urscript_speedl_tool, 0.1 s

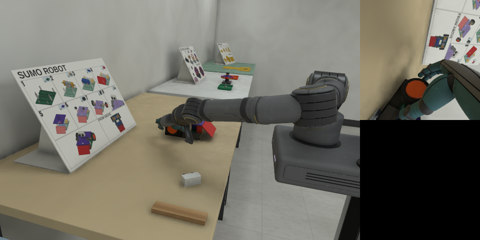R -11 335 897, 22 59 78, -96 0 27, 69, tips 13 -2 105, 18 79 106, 3 80 105. Base. Camera 378, 2 32 95, 100 -5 0

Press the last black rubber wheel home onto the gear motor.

speedl(in_tool([0.043, -0.003, -0.059, 0.00, 0.00, 0.00]), a=5)
rq_move(39)
set_thumb([0.000, 0.000, 0.000])
set_index([0.000, 0.000, 0.000])
set_middle([0.000, 0.000, 0.000])
set_base([0.000, 0.000, 0.00])
